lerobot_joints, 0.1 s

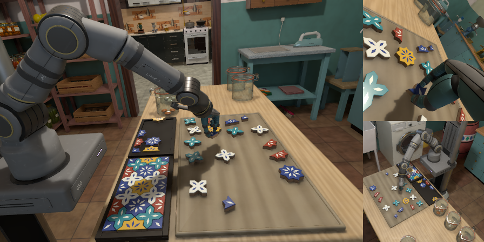R joints 8 40 24 95 25 18 -61, 560 169 847, 3 1 -100, 70 71 3, 9, tips 13 24 104, 13 55 105, 5 37 53. Torso joints 507. Base. Camera 491 -485 1223, -4 90 -44, 100 1 -8
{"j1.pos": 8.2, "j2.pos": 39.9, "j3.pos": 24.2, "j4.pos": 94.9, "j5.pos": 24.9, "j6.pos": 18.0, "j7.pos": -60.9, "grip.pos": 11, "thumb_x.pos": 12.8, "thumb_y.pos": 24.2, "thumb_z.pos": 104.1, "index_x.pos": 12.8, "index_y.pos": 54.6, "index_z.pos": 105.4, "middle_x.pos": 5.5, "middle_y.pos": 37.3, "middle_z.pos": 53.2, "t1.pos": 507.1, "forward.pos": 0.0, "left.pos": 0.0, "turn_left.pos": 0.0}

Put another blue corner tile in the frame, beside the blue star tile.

{"j1.pos": 18.9, "j2.pos": 38.6, "j3.pos": 34.1, "j4.pos": 101.9, "j5.pos": 25.5, "j6.pos": 21.7, "j7.pos": -74.5, "grip.pos": 0, "thumb_x.pos": 13.9, "thumb_y.pos": 34.3, "thumb_z.pos": 101.4, "index_x.pos": 14.6, "index_y.pos": 45.1, "index_z.pos": 102.5, "middle_x.pos": 5.5, "middle_y.pos": 36.9, "middle_z.pos": 53.5, "t1.pos": 507.8, "forward.pos": 0.0, "left.pos": -0.1, "turn_left.pos": 0.0}
